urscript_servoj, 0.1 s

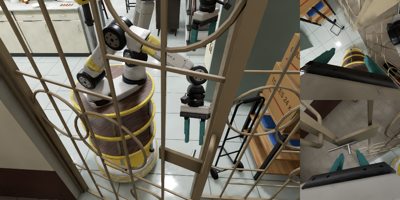R joints -24 40 0 82 -50 59 119, 733 -42 1043, 41 -41 -82, -88 -41 -23, 46. L joints 0 7 -1 76 -9 97 -2, 511 238 1293, 0 0 -100, 0 -100 0, 110. Camera 985 -456 1674, -59 46 -66, 65 76 -4
servoj([-0.4168, 0.6901, 0.0052, 1.4398, -0.8808, 1.0211, 2.0801]) # right
rq_move(148) # right
servoj([-0.0038, 0.1217, -0.0245, 1.3193, -0.1587, 1.6937, -0.0406]) # left
rq_move(0) # left

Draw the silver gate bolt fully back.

servoj([-0.4167, 0.6938, -0.0018, 1.4466, -0.8895, 1.0055, 2.0912]) # right
servoj([-0.0035, 0.1219, -0.0247, 1.3188, -0.1582, 1.6946, -0.0408]) # left
